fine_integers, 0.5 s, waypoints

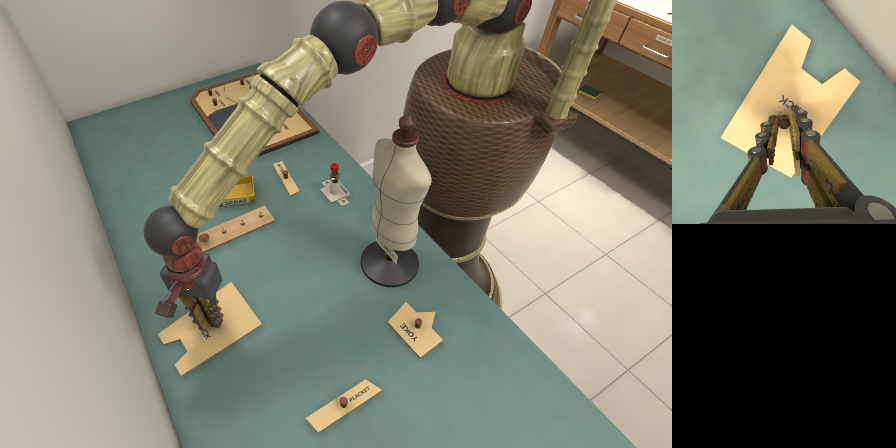R 819 189 32, 0 0 -100, 75 -67 0, 15. Base. Camera 790 725 852, -29 -59 -75, -89 45 -1
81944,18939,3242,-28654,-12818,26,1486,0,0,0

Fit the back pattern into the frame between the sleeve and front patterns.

81971,18701,4466,-28654,-12816,38,692,-2,-11,0
